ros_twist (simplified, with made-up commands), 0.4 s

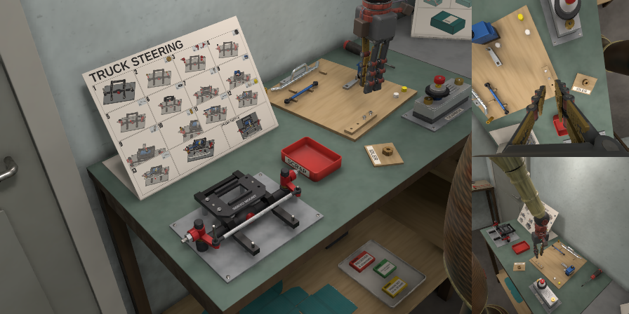R 533 -51 1011, -1 1 -100, -98 18 1, 21. Base. Camera -200 773 1621, 68 -40 -61, -55 -83 -7

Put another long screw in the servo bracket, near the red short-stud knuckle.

twist: {linear: {x: 0.004, y: -0.017, z: -0.058}, angular: {x: 0.01, y: -0.01, z: 0.05}}
gripper: {position: 0.021}
cmd_vel: {linear: {x: 0.000, y: 0.000}, angular: {z: 0.000}}
